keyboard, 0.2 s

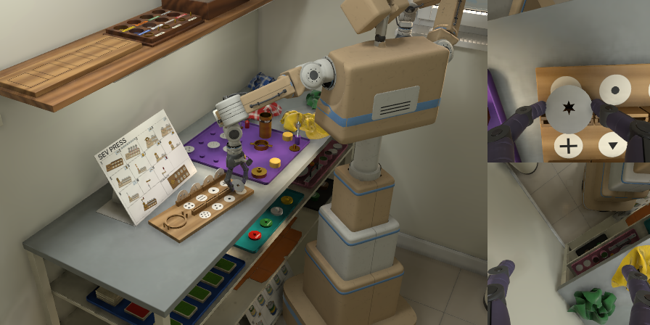R 701 957 2355, 0 100 0, -92 0 -39, 126, tips 0 -74 146, 0 74 147. L -29 1241 1817, 8 99 -7, -65 0 -76, 50, tips 0 34 146, 0 -33 146. Base. Camera 1285, 0 53 85, 100 0 0

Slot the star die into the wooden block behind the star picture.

L> r5 x15
